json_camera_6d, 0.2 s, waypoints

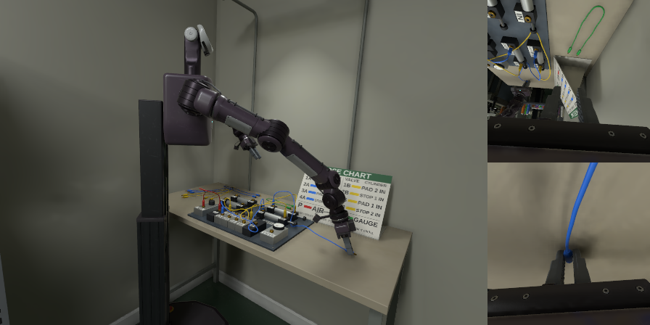R 408 337 950, 31 95 3, 35 -14 93, 12. L 85 -34 1505, 54 79 -29, 59 -12 80, 24. Base. Camera 1339, 4 -99 -16
{"right": {"position": [0.408, 0.337, 0.950], "rotation": [-0.886, 0.277, 0.371, 0.346, -0.138, 0.928], "gripper": 0.012}, "left": {"position": [0.085, -0.034, 1.505], "rotation": [-0.593, 0.603, 0.533, 0.593, -0.120, 0.796], "gripper": 0.024}, "base": [0.000, 0.000, 0.000]}

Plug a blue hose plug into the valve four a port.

{"right": {"position": [0.423, 0.340, 0.949], "rotation": [-0.888, 0.286, 0.361, 0.334, -0.139, 0.932], "gripper": 0.000}, "left": {"position": [0.086, -0.034, 1.505], "rotation": [-0.593, 0.604, 0.533, 0.593, -0.119, 0.796], "gripper": 0.024}, "base": [0.000, 0.000, 0.000]}
